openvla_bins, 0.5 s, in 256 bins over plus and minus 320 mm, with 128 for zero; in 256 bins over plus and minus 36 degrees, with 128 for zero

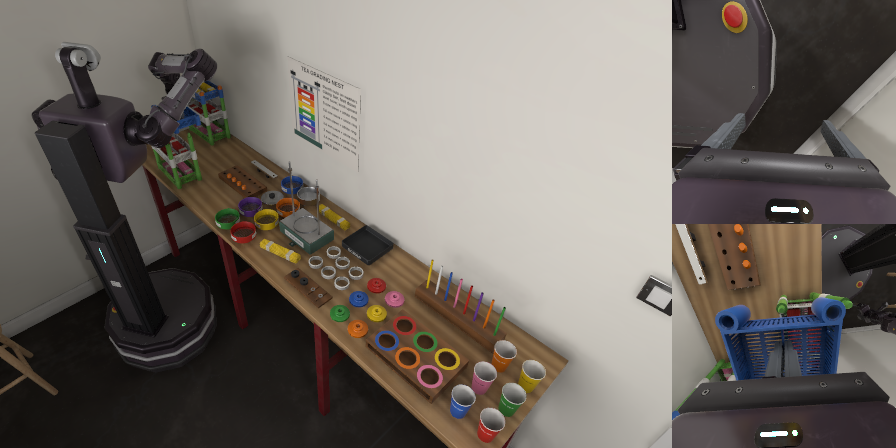R -699 -471 2080, 1 75 67, -76 44 -48, 2. L -1163 212 2354, 0 75 66, -96 -17 20, 110. Base. Camera 2101, 0 -75 -66

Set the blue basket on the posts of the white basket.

112 136 120 128 130 128 0 128 128 128 128 128 128 255 128 128 128
